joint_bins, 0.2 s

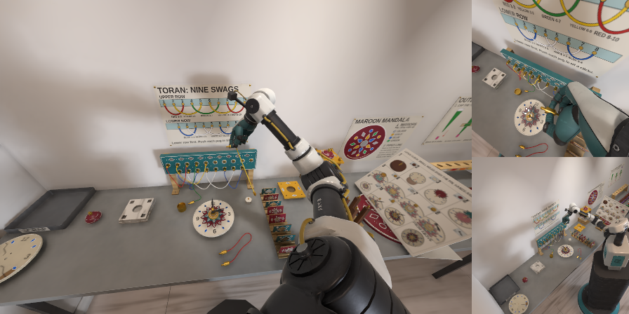R joints 34 66 102 79 -101 60, 452 -439 374, -7 59 -80, 80 -45 -40, 1, tips 17 34 106, 18 57 108, 6 45 63, -10 43 56, -22 42 51. Torso joints 417. Base. Head -45 35. Camera 56 -69 717, 58 -58 -58, -71 -71 0

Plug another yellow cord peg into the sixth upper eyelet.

129 105 129 91 132 174 0 128 128 128 128 128 128 128 128 128 128 128 128 128 128 128 128 128 128 128 128 128
